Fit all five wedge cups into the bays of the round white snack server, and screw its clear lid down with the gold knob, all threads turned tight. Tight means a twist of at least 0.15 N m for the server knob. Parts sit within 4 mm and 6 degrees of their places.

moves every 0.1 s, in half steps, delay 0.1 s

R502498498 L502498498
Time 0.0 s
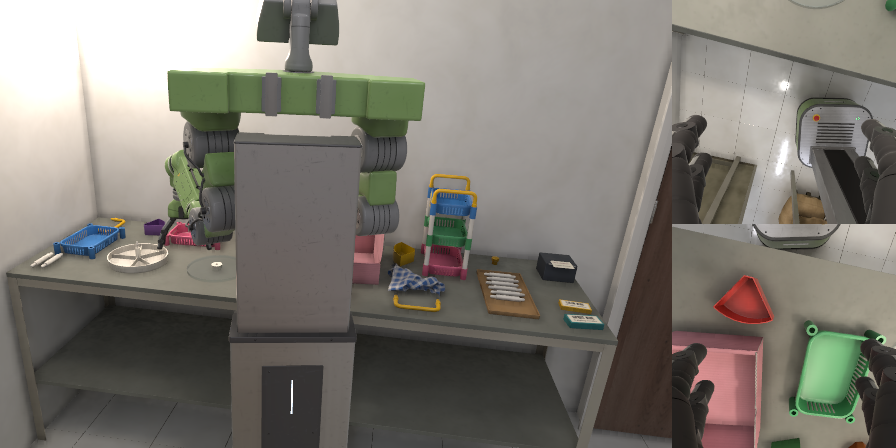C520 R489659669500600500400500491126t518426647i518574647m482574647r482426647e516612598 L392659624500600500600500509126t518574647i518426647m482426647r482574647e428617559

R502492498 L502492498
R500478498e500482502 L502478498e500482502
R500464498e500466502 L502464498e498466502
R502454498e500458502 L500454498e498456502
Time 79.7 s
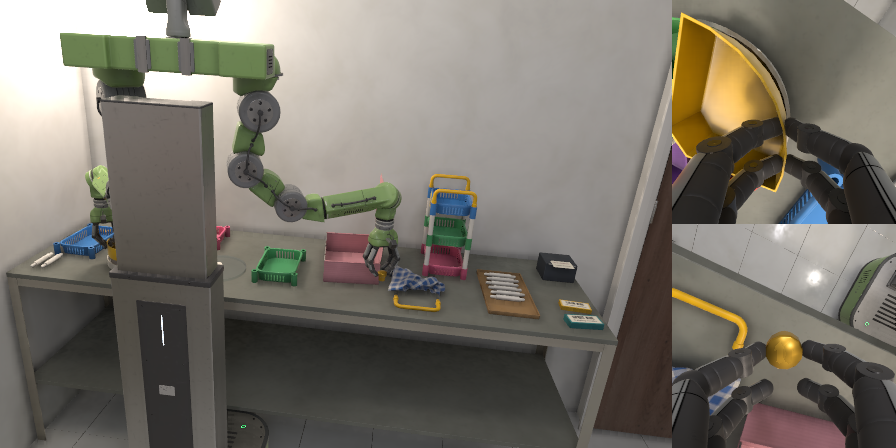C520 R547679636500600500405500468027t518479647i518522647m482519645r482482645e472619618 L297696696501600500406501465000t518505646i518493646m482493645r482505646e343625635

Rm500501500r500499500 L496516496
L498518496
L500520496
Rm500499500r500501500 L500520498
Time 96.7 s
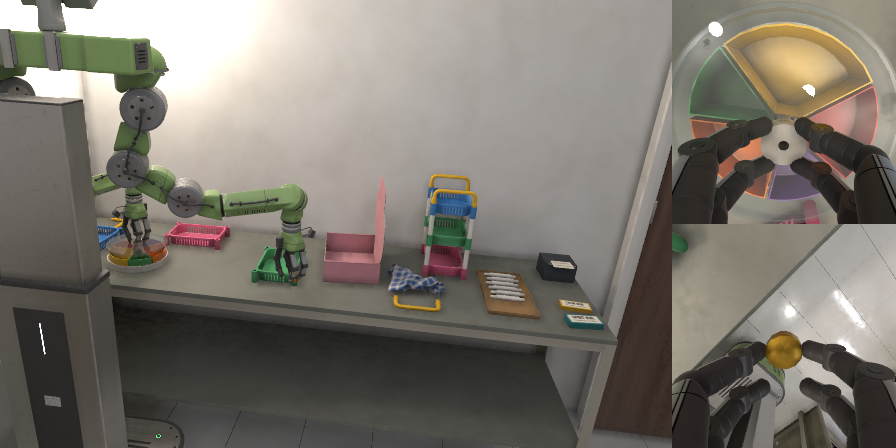C520 R474679620500600500566500425027t518479647i518522647m482522646r482479646e399614601 L322694705499600500418499557017t519516646i518483646m482485646r482514645e291621635

L498520498i503534481m504532482r504471484
L498510498i503534481m504532482r504471484
Li504534481m504532482r504471484
Li504534481m504532482r504471484
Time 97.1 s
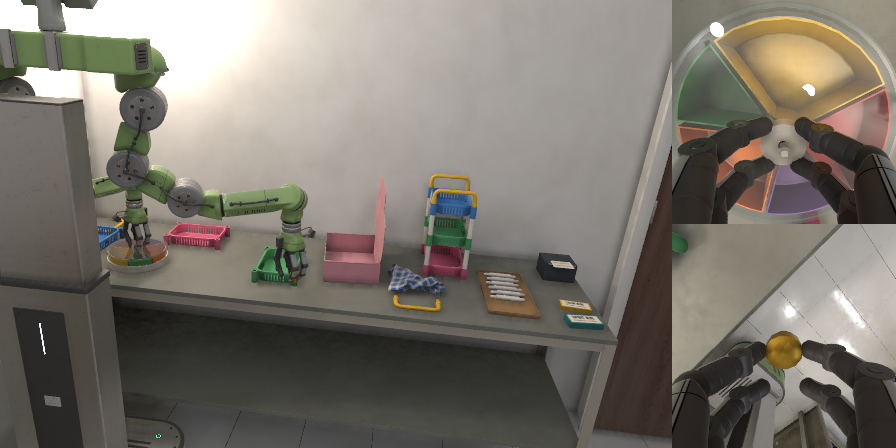C520 R474679620500600500566500425027t518479647i518522647m482522646r482479646e399614601 L322697705499600500418499558017t519516646i518483646m482485646r482514645e291621636

Li504534481m504532482r504471484
Lt499482492i503525488m503524489r503479490
Lt500495498i501508498m501507498r501493498
Lt500501500i500499500m500499500r500501500
Lt500501500i500499500m500499500r500501500
L498502498t499501500i500499500m500499500r500501500
Lt499502500i500499500m500498500r500501500
Lt499506500i500494500m500493500r500507500
Lt499510500i500489500m500488500r500512500
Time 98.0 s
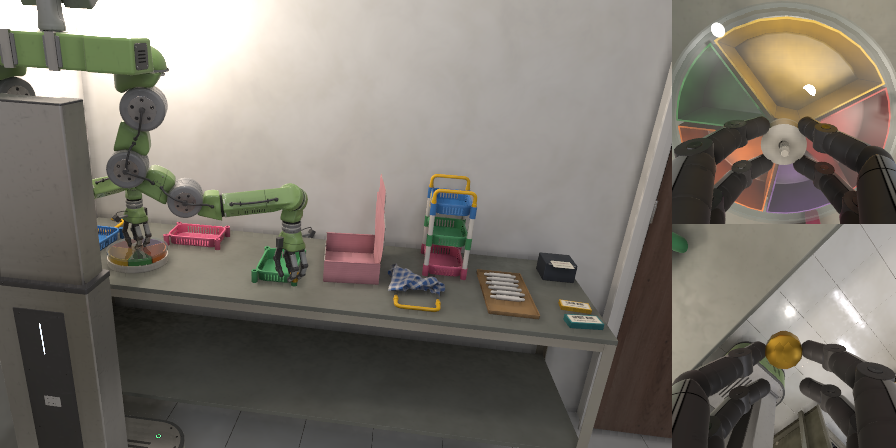C520 R474679620500600500566500425027t518479647i518522647m482522646r482479646e399614601 L322697705499600500418499558025t519520647i518479646m482481646r482518646e291621636

Lt499510499i500488500m500488500r500512500
Lt500508500i500490501m500489501r500506501
R496498500 L498496498t500501500i500493501m500492501r500503501
R485498512500496500500 L498478498t500498501
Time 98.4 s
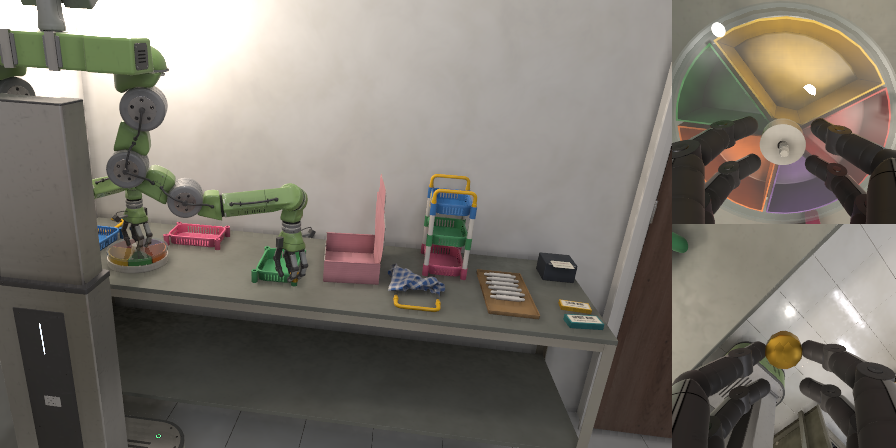C520 R474679620500600500566500425027t518479647i518522647m482522646r482479646e399614601 L322697705499600500418499558047t518530646i518468647m482469646r482528647e291621636

R471498529500492500500 L496454498i500501500m500500501r500499500
R450498554500486500500 L481428496500498500500i500505500m500504500r500499500
R428498575500480500500 L461418494500494500500t500499500i500506500m500505500
R411498587502472500500 L427440492500490500500
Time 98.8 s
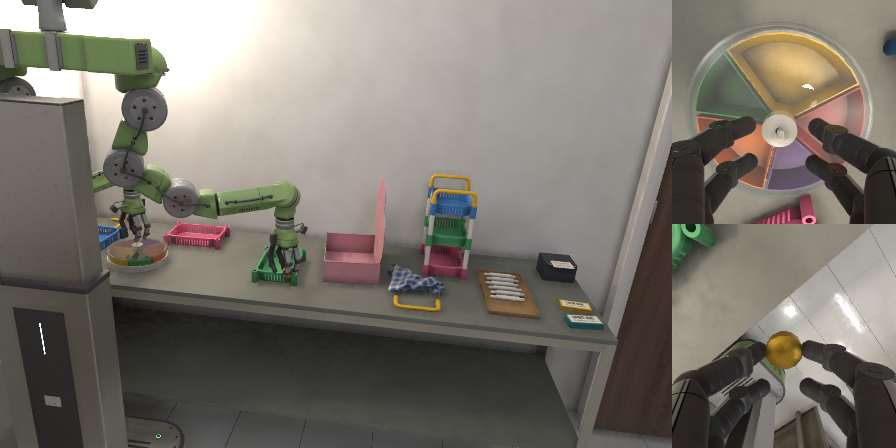C520 R464679631500600499573500432027t518479647i518522647m482522646r482479646e392615602 L318683705499600500417499556042t518528647i518470647m482470647r482528647e289619633

R406496589502466500500 L394470490500484500500
R401498588500460500500 L374490486500478500500
R399498586500454500500 L369496485500476500500m500501500
R397500584502452502500 L373500484500478500500
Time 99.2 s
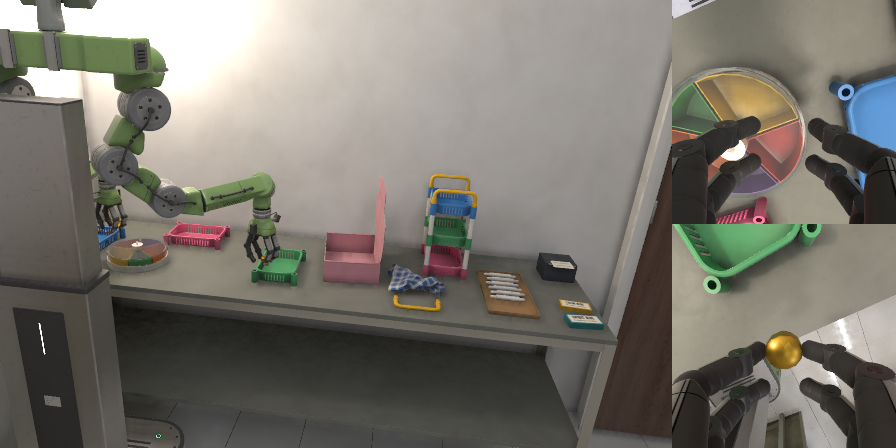C520 R443679651501600499590498457027t518479647i518522647m482522646r482479646e383615602 L293679702500600500410500543039t518528647i518472647m482472647r482528647e281620625

R395500581502452502500 L386500487500482500500
R394500577502452502500 L418500489500488502500
R390500573500452502500 L449500494500492502500
R387500567500452502500 L477500497
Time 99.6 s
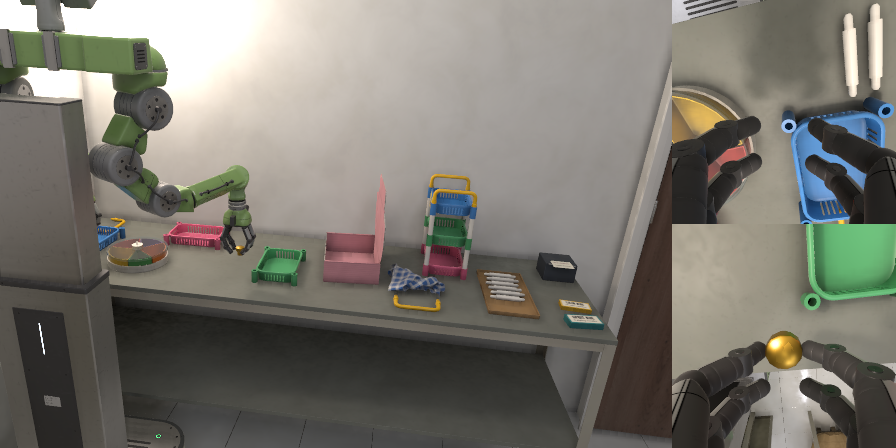C520 R419679668501600499600498491027t518479647i518522647m482522646r482479646e380615602 L274679700501600501406500534039t518528647i518472647m482472647r482528647e278620623

R385500566502452504500
R384500562502452504500
R382500556500452502500
R377498552500454502500
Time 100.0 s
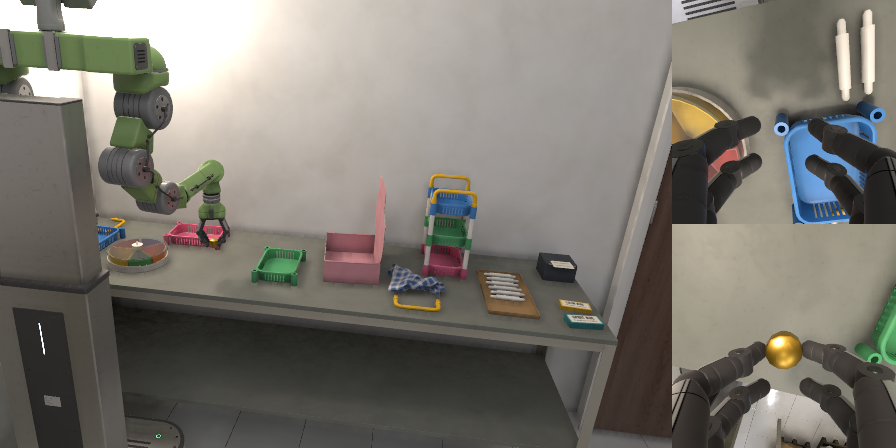C520 R394679681501600499596499527027t518479647i518522647m482522646r482479646e379615606 L274679700500600500406500533039t518528647i518472647m482472647r482528647e278620623

R377498550502456504500
R375498547502458504500
R374500541500458502500
R371498537500460502500
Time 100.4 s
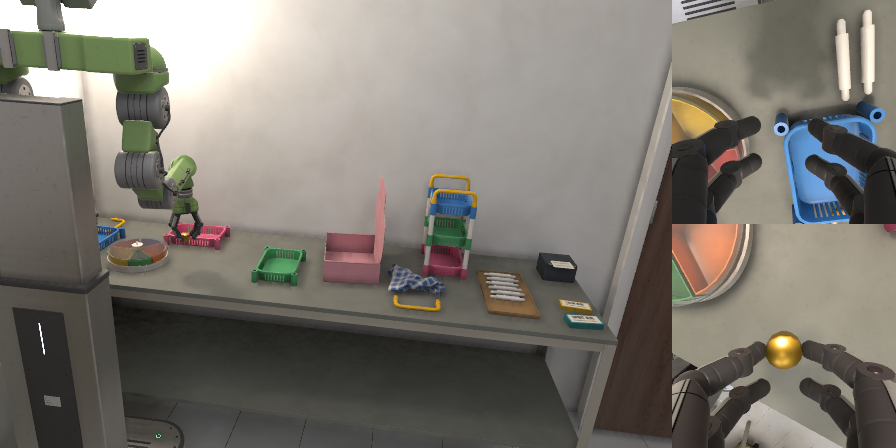C520 R367679691501600499582499557027t518479647i518522647m482522646r482479646e375615615 L274680700500600500406500533039t518528647i518472647m482472647r482528647e278620623

R371498535500462502500
R373498531502464502500
R378498524502466504500
R399500518500472504500
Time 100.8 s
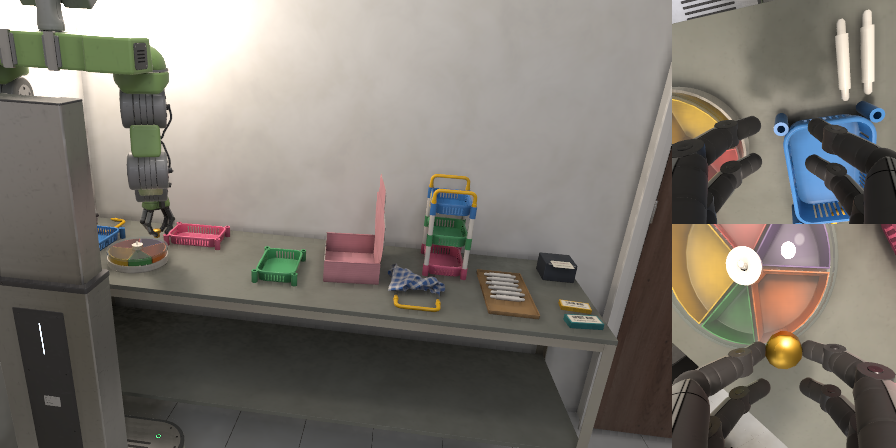C520 R339680698501600500564500577027t518479647i518522647m482522646r482479646e366613626 L273680700500600500406500533039t518528647i518472647m482472647r482528647e278620623

R425504513500478502500
R460514507500488502500
R486520502502494502500
R498514498 L502498498
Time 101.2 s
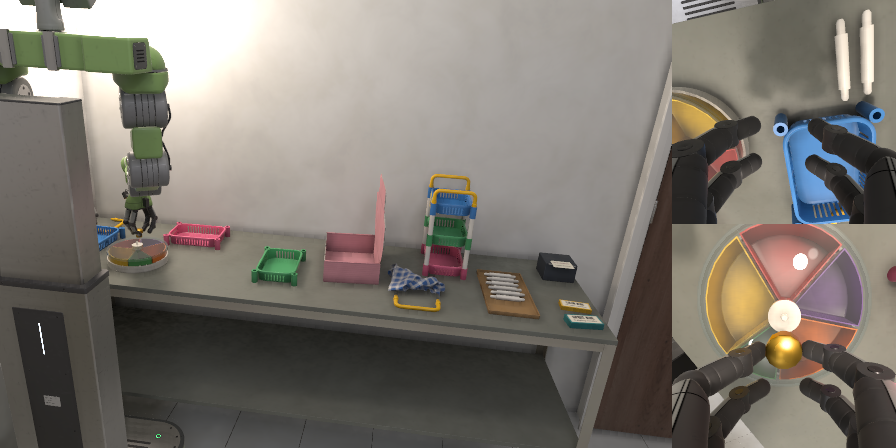C520 R328683700501600499555500583027t518479647i518522647m482522646r482479646e361612630 L273680700500600500406500533039t518528647i518472647m482472647r482528647e278620622

hold
hold
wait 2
L502498498
R504500500
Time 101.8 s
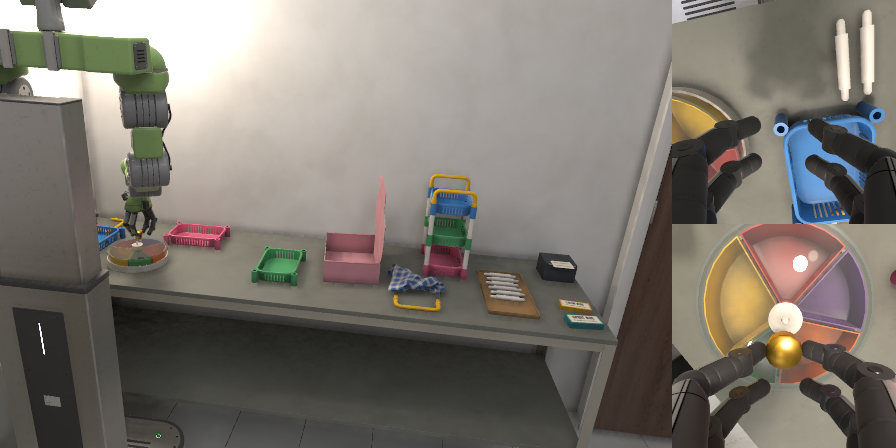C520 R328683700501600500555500583027t518479647i518522647m482522646r482479646e361612630 L273680700500600500406500533039t518528647i518472647m482472647r482528647e278620623

hold
hold
R500498498 L502498498
R491504505
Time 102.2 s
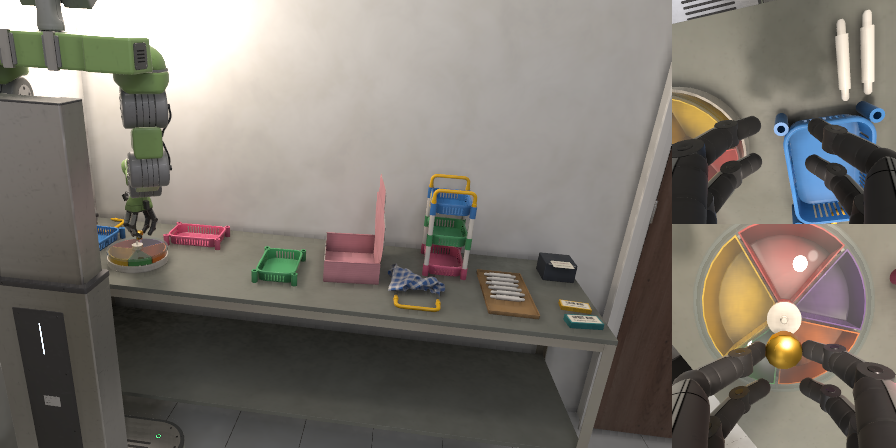C520 R329683700501600500555500583027t518479647i518522647m482522646r482479646e361612630 L273679700500600500406500533039t518528647i518472647m482472647r482528647e278620623

R483512512500500502500
R485518510
R493520505
R498516500
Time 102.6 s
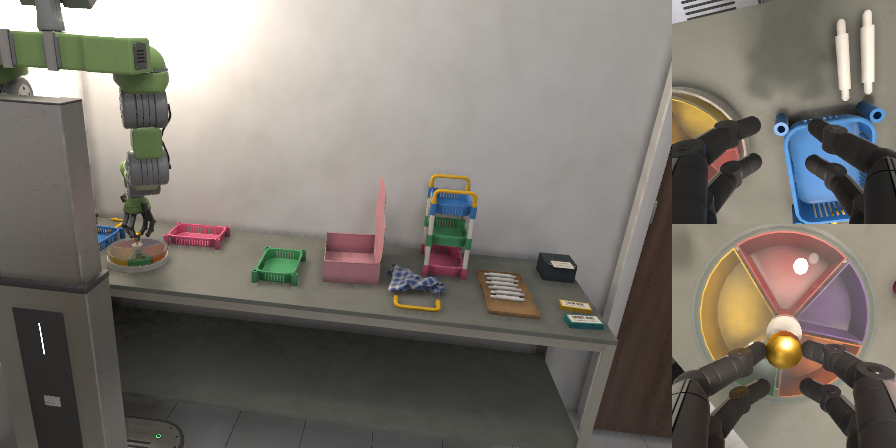C520 R325687702500600500555500583027t518479647i518522647m482522646r482479646e359612633 L273680700500600500406500533039t518528647i518472647m482472647r482528647e278620623

R502512498
hold
hold
hold
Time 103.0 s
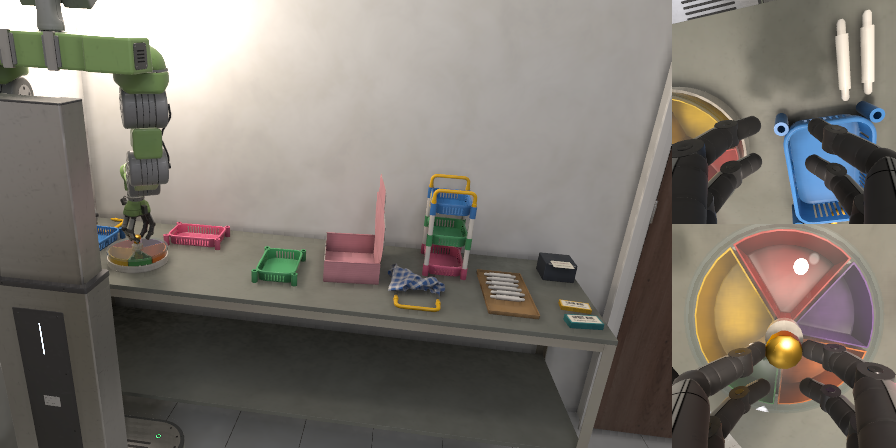C520 R325689702500600500555500583027t518479647i518522647m482522646r482479646e359613634 L274679700500600500406500533039t518528647i518472647m482472647r482528647e278620622

R500502498
R500506498
hold
R502502498500504500500
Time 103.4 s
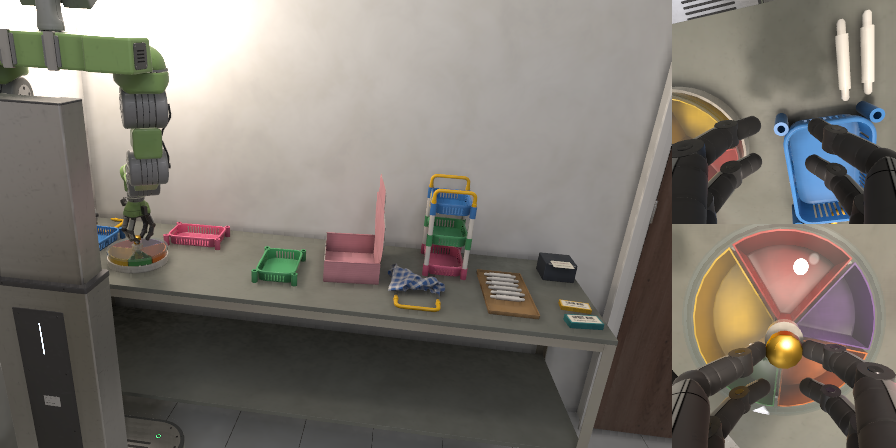C520 R325690702500600500555500583027t518479647i518522647m482522646r482479646e358613634 L273679700500600500406500533039t518528647i518472647m482472647r482528647e278620623

R501502494500518500500
R499500492500536500500
R495500491500562500500
R491502491500584500500r500501500
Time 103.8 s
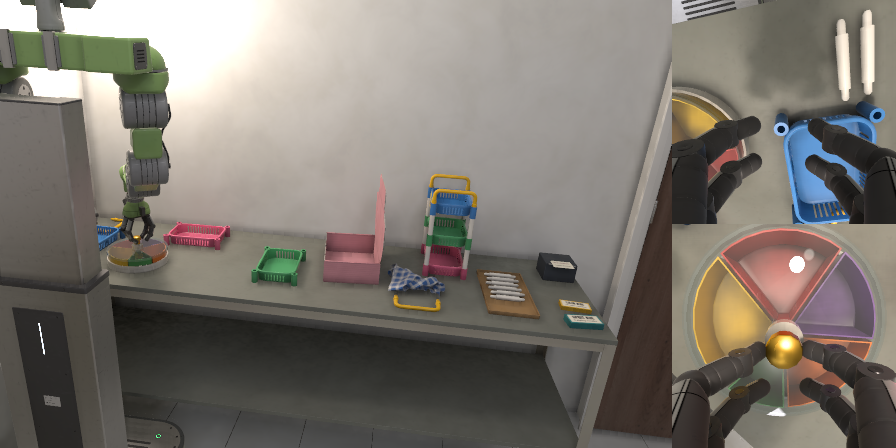C520 R324690701500600500576500565027t518479647i518522647m482522646r482479646e358614633 L273679700500600500406500533039t518528647i518472647m482472647r482528647e278620622

R487502491500598500500
R485500494500608500500
R485500496500612500500
R484500500500612500500
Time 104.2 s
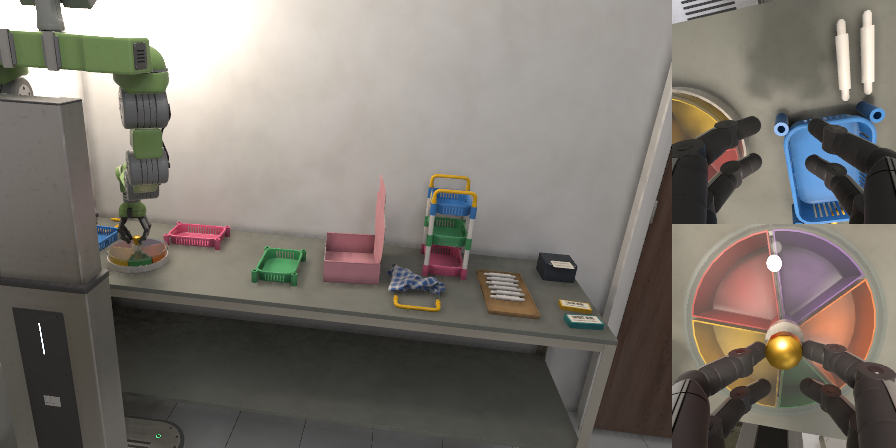C520 R321690700500600500600500492027t518479647i518522647m482522646r482480646e357615633 L273679700500600500406500533039t518528647i518472647m482472647r482528647e278620623

R484500504500612500500
R487500508500612500500
R489500509500612502500
R491500511500614502500i500497500
